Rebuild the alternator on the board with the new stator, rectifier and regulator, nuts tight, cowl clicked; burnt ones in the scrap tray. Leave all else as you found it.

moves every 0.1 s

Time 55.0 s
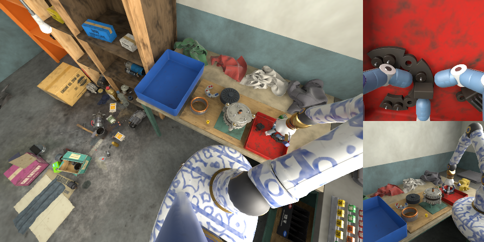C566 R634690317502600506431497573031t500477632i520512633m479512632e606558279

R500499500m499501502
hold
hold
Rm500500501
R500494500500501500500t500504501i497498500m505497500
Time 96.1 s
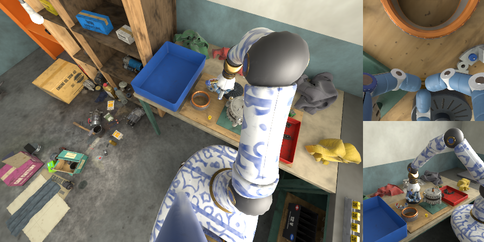C566 R556664362499600499538501593007t500488632i510505633m490506632e545549300

R500534499501533499500
R500532499501521500500
R501525499501511500500
R500517500t500504497i496497497m505496496
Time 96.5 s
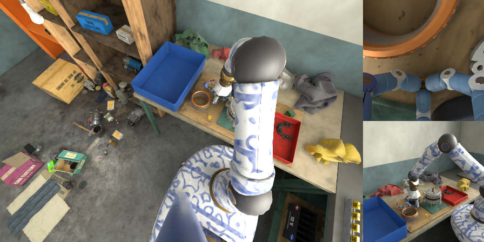C566 R556676362500600500562500579007t500488632i510505633m490506632e542556306

R499508500t500501499i498499499m502498499
Rt500499500i501500500m499500500
Rt500499500i501501500m499501500
Rt500498500i502501500m498502500
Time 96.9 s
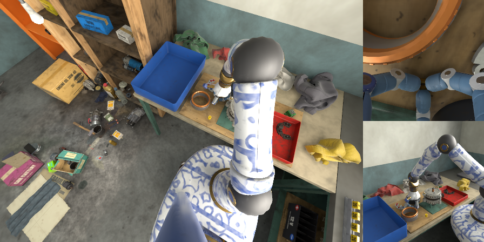C566 R556677362500600500562500579009t500487632i511506632m489506632e542557307

Rt500497500i503502500m497502500
Rt500495500i504503500m496503500
Ri504502501m497502501
Rm498501501
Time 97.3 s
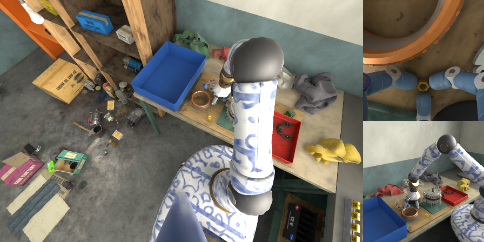C566 R556678362500600500562500579019t500482632i515508633m485509632e542557307

Rt500500501
Ri500501500m499500500
R501499500
R501498500
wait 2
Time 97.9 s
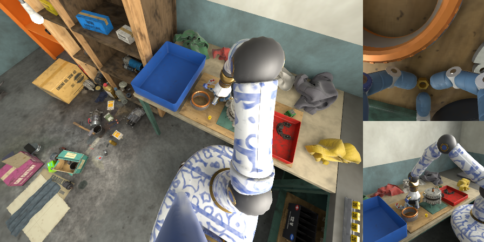C566 R556677362500600500562500579019t500482633i515509633m484509632e542557307

hold
R500487500t500498500i502501500m499501500
R500473500
R499459499
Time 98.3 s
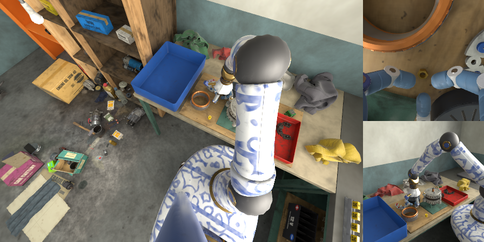C566 R556670362500600500562500579022t500481633i517510633m484510632e542554305

R500451500499503500500
R501453500499520500500
R501462499499538499500
R501471498499548499500
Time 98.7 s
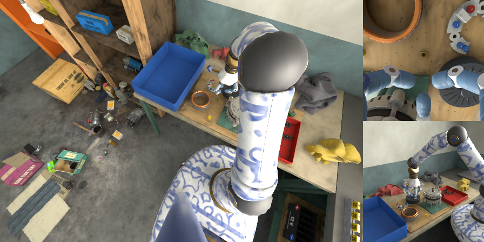C566 R556651362500600500586500551023t500480633i517510633m484510632e540547296

R502476497499551499500e485496491
R503478496500552499500
R503479495500552498500
R505482491500553498500
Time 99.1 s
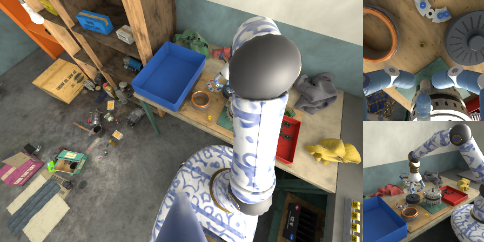C566 R558642360501600499598499478023t500480633i517510633m484510632e535545292

R506485488500553499500
R508490485500552499500
R509495483500552498500
R510500482500552498500e487500493
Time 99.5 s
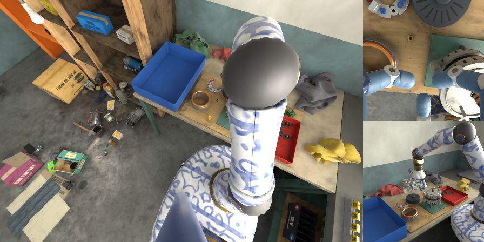C566 R561639353501600499555498416023t500480633i517510633m484510632e531543287

R511503481500549498500
R510508482500541498500
R508511485500530498500
R505508491499516499500
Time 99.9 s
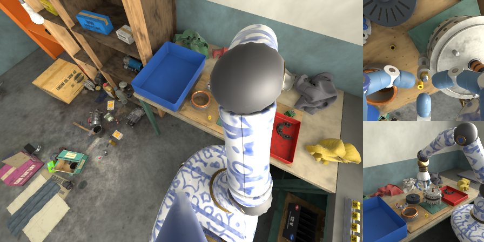C566 R565642346502600498504498400023t500480633i517510633m484510632e527543285

hold
R500500500500500500500
hold
R500499500500500500500
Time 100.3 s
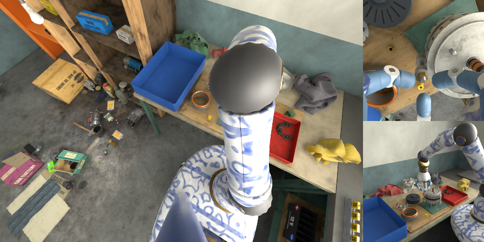C566 R565643346502600497502497400023t500480633i517510633m484510632e527543286

R500500500
R500505500
R499509500
R499509500
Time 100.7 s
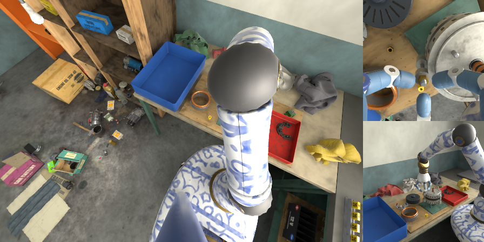C566 R565645346502600497502497400023t500480633i517510633m484510632e526544286

R499507499t500504500i498498500m502498500
R500506499t500506500i496497500m504497500
R500505500i496497500
Rt500505500i495498500m504498500
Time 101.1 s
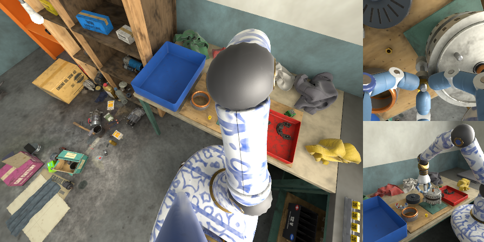C566 R565647346502600497502497400013t500486633i513507632m487507633e526545288

R500501500t500504499i496498500m504498500
Rt500505499i496498500m504498500
Rt500500499i500500499m501500499
Rt500503497i496498497m505497496
R500501500500498500500
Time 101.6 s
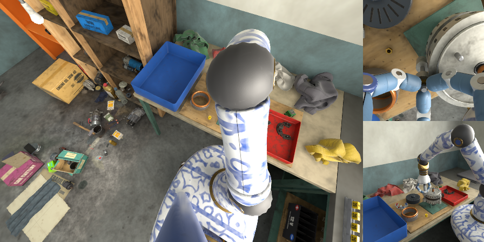C566 R565647346502600497503497400008t500488632i511506632m489506632e526545288

R500500500500488500500t500504498i495497497
R500500500500476501500
R500500500499463501500
R500500500499456501500i495496497m506498497
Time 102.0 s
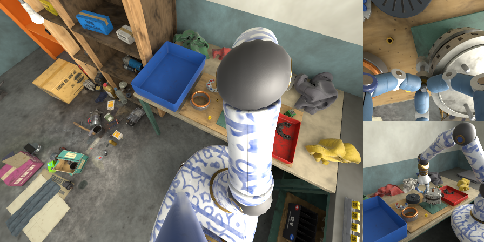C566 R565647346503600498542497409009t500488633i510508632m487505633e529543287

R500501500499469501500t500505497i495494496m508498495
Rt500506497i495493496m510498495
R500501500500498500500i494492495m511498494
hold
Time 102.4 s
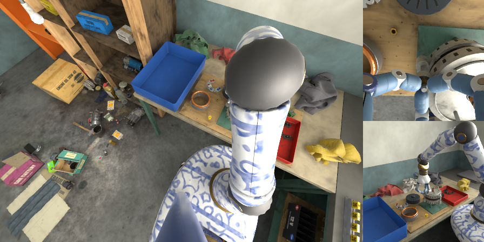C566 R565647346503600498558497419009t500488633i510508632m487505633e532542286

R500501500500497500500t500507496i493491494m512498493
R500500500497478499500t500508495i492491493m513498492
R500500500495458498500i491490493m514497492
R500500500495447500500t500509494i491490492m514497491
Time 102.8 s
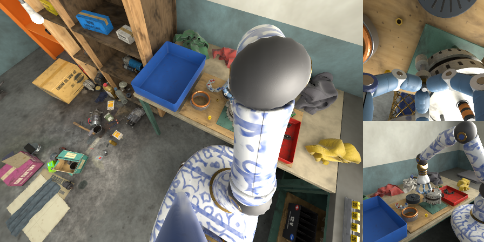C566 R565647346506600495586492449008t500489633i510507632m489505632e534542286

R501500500495444502500i490490491
R501501500496444503500t500509494i490490491m514496490e512497499
R501501500497444504500i489490490
R501501500496444504500i490491492m513496491
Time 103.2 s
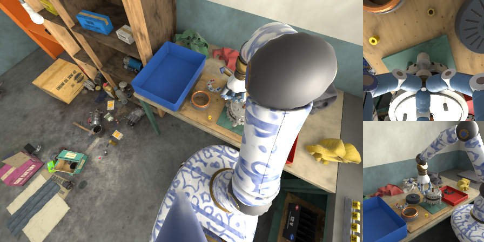C566 R565647346506600495596496528007t500489633i510506632m489505632e539540285

R501501500496444503500t500508494i491491492
R500501500496444503500t500508495i491492493m512497492
R500501500496444504500
R500501500496444504500t500507495i492492494m511497493
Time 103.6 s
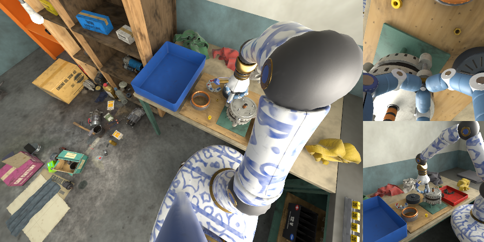C566 R565647346507600494545502589007t500489633i510506632m490506632e544539284

R500501500496444504500
R500501500496444504500e507500500
R500501500496444504500i493492494
R500501500496444504500
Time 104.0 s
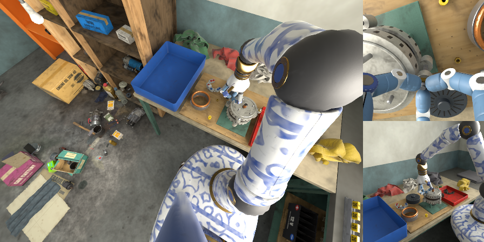C566 R565646346506600494465507593007t500488633i510506632m490506632e548538284

R500502500496444504500i493493494m510498494
R500502500497444503500
R500502500497444503500
R500502500496444504500
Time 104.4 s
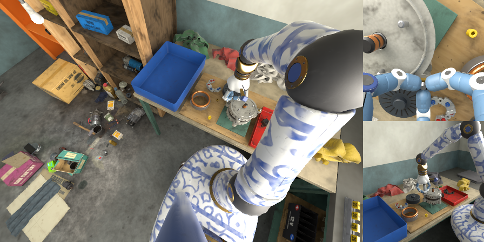C566 R565646346506600495407508537007t500488633i511505632m490506632e552538283

R500502500496444504500
R500502500496444503500
R500502500496444503500t500505496i494495495m507498496
R500502500497444504500t500502499i498498499m502499499e506500500
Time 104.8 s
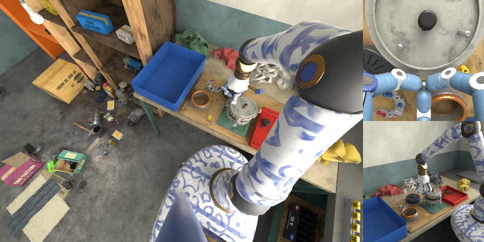C566 R565646346506600494410503457007t500488633i511506632m490506632e556538283

R500502500497447504500t500499500i501500500m499500500
R500501499498466502500t500498500i501501500
Rt500497500i502501500m498501500
R500501500t500497500i503501500m497502500
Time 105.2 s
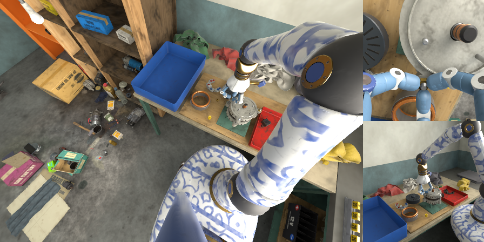C566 R565647346506600495434500425011t500486633i512506632m489506632e558538283

R500501500t500494500i505503500m494504500
Rm495503501
hold
R500499500501509500500
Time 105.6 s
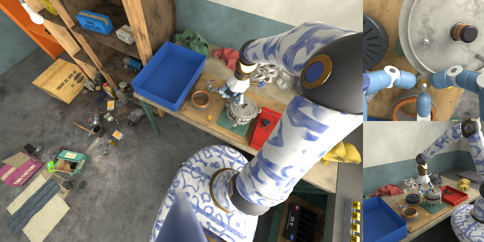C566 R565647346506600495433500426022t500481633i517509632m484510632e558538283

R501499500502532499500
R501499499503551497500i500501500
R501499500503559496500
R500499500503561496500
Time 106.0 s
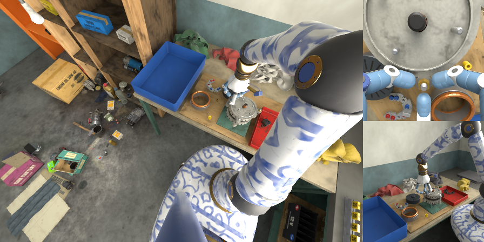C566 R565646346506600495401505490022t500480633i517510632m484510632e556538283

R500500500503561497500
R500500500504560497500
R500500500503560496500
R500500500503561496500e488501502
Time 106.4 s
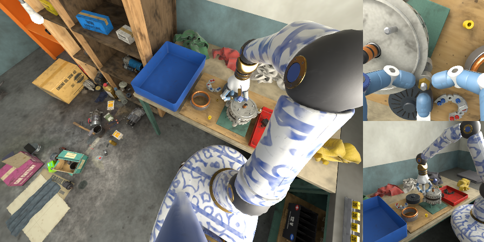C566 R565647346506600494430508571023t500480633i517510632m484510632e552538283

R500500500503561496500
R500500500504560496500
R501500500504560496500
R501500500504560497500
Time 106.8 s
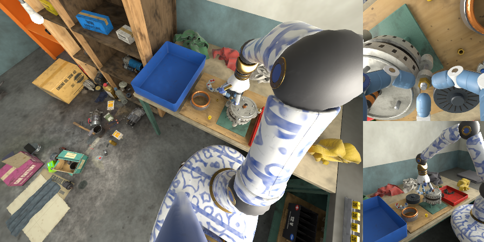C566 R565647346506600494511505599023t500480633i517510632m484510632e548538284

R500500500504560497500
R500499499503560496500e486502502
R500499499503561496500
R500500500504561496500
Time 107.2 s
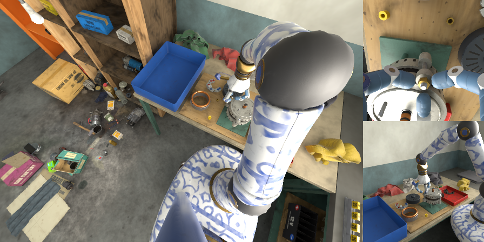C566 R565647346506600494584498554023t500480633i517510632m484510632e543539285

R500500500504560496500
R500500500504560496500t500505500i497498500m504498500
R500500500504560496500i496498500m504497500
R500500500504560496500t500505500i496498500m504497500e482506503
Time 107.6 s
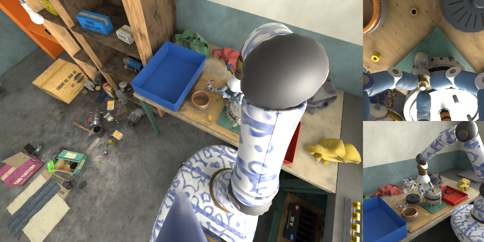C566 R565647346506600494595493470015t500485633i514508632m487508633e537541286

R500500500504560496500t500504500i496497500m504497500
R500500500504561496500t500504500i496497500m504498500
R501500500504561496500t500499500i496497500m504498500
R501501500502542497500i496498500m500500499
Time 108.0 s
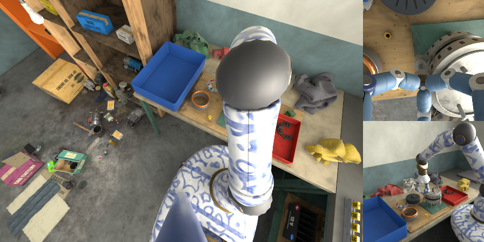C566 R565646346506600494538492408009t500486633i510505633m489507633e529543287

R500502500499496500500t500504497i496498497m505496496
R500501501497457503500
R500501500497440504500t500504498
R500501500497438504500t500504498i496498497
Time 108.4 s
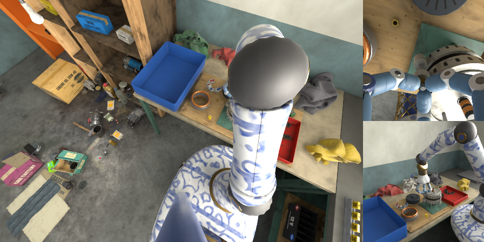C566 R565647346506600495582492444008t500487632i510505632m490507632e533542286

R500501500497438504500i495498496m506496496
R500501500496438505500t500505497i494497496e515496498
R500501500497438505500t500506497m507495495
R500501500497438504500i492497496
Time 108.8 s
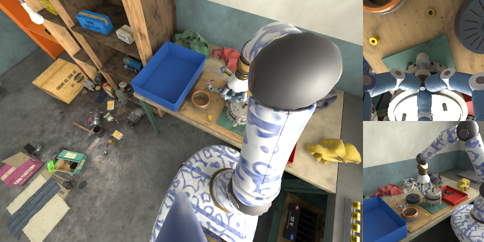C566 R565646346505600495596497529008t500487632i510505632m490507632e540540285

R500501499498438504500t500506496i492497495m508494494
R500501499497438504500
R500501499497438504500t500507495i490496494m509493493
R501501499498438503500
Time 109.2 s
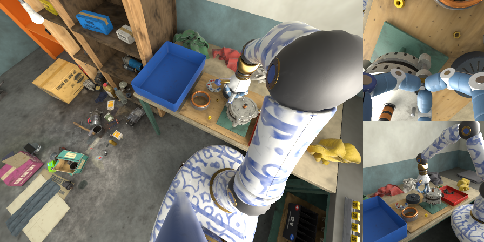C566 R565646346504600496537502593008t500488632i510505632m491507632e546538284

R501501499498438503500t500508495i489496493m510492492
R501501499498437503500t500509494i488496492m511492491
R501501499498437503500i487495491m511491491e508499499
R501501499498438503500
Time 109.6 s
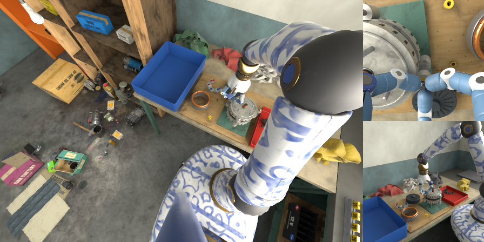C566 R565646346504600497450504586008t500488632i510505632m491507632e550537282

R501501499498438503500t500510493i486495490m512490490
R501501499498438503500
R501501499499438502500
R501501500499438502500
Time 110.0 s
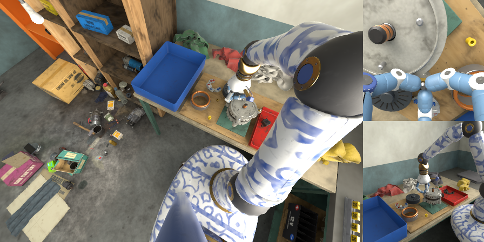C566 R565646346503600498401503515008t500488632i510505632m491507632e554537282

R501501500499438502500
R501501500499438502500t500506496i491497494m508494494
R501501500499438502500t500501499i498499499m502499499
R501501500499447502500t500499500i501500500m499500500e505500499
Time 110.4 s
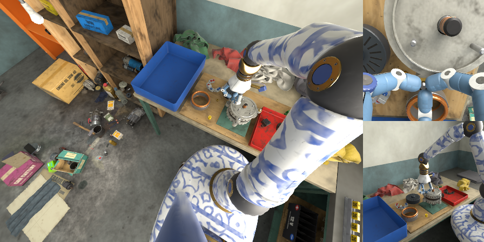C566 R565646346502600498425500433008t500488632i510505632m491508632e559537281

R501501500500470501500t500498500i502501500m499501500
R501501500500489500500t500497500m498501500
Rt500497500i503502500m497502500
Rt500495500i505503500m494503500
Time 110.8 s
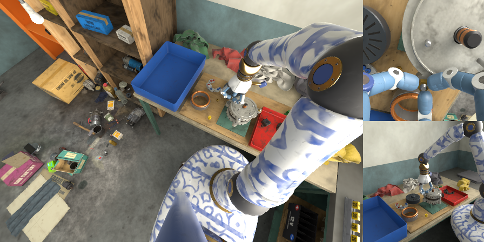C566 R565646346501600498438500422014t500485632i513507632m488509632e559537281

Rm494502501
Ri503502501
R500500500501514500500m498500501
R500499500501537499500
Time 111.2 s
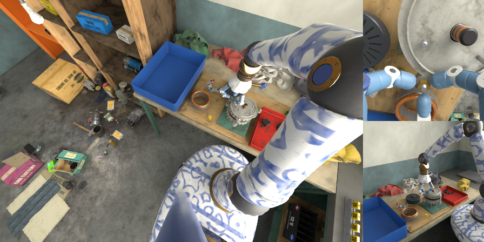C566 R565646346501600499427500431022t500481632i516509633m483510633e559537281

R499499500501554499500
R500499500501560499500
R500500500501561499500
R500500500500561499500
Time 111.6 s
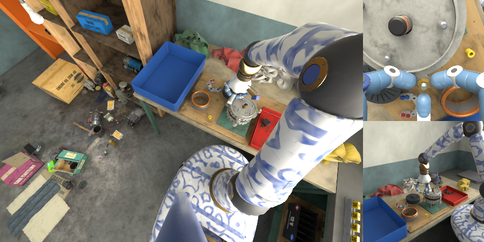C566 R565646346502600499401502511022t500481632i516509633m483510633e556537281

R500500500500561499500
R500500500501561499500
R500499500501561499500
R500499500501561499500
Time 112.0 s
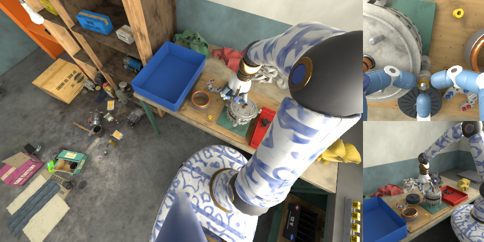C566 R565646346501600499447502585022t500481632i516509633m483510633e553537281

R501500500501561499500e488501502
R501501500501561498500
R500500500501561498500
R500499500501561499500
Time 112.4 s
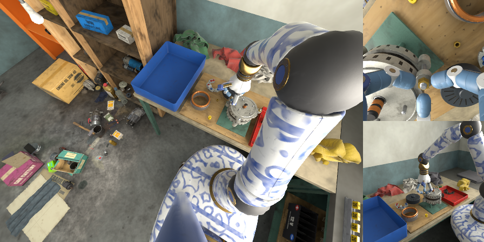C566 R565646346502600498533501595022t500481632i516509633m483510633e548537282

R500499499501561499500
R500500500501561499500
R500500500501561499500
R500500500501560499500
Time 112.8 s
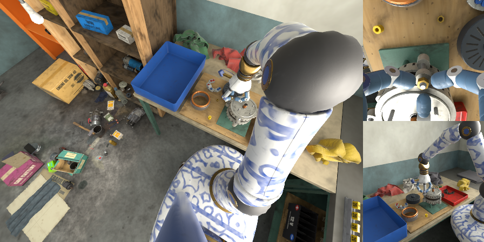C566 R565646346501600498594499534022t500481632i516509633m483510633e544538283

R500500500501560498500t500505501i495498500m504497500
R500500500501561498500e484504502
R500500500502561498500t500505500i495497500m504497500
R500500500502561499500t500505500i495497500m505497500
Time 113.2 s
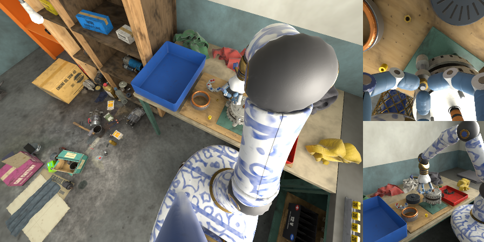C566 R565646346502600499586498448012t500486633i512507633m487507633e538539284

R500500499501561499500t500504500i496497500
R501500499501561499500t500499500i499500500m505497500
R500501499500534499500t500502497i496498496m503498497
R500502500500486500500t500504497i494497496m504497496
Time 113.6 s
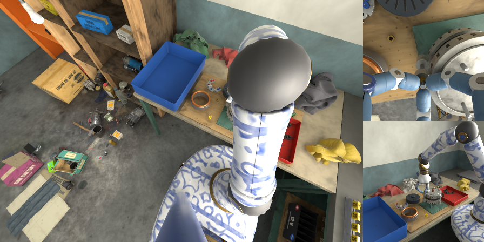C566 R565646346502600498540498409009t500487633i510506633m489506633e533541285

R501502500500452501500
R500501500500439501500i495496497e515494497
R500501500499437501500t500505497i495495496m506497496
R500501499499437501500m507497496
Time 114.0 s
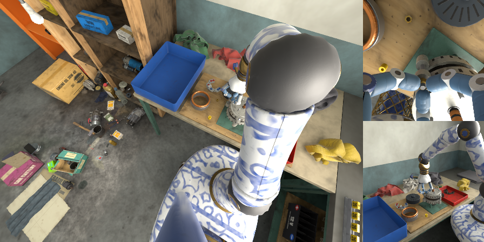C566 R565646346501600499595499470009t500487633i510507633m488506633e538539284

R500501499500437502500t500506497i494494495m508496495
R500501499500437502500
R500501499500437501500t500507496i492493494m508496494
R500501499500437500500t500508495i491493493m509495493
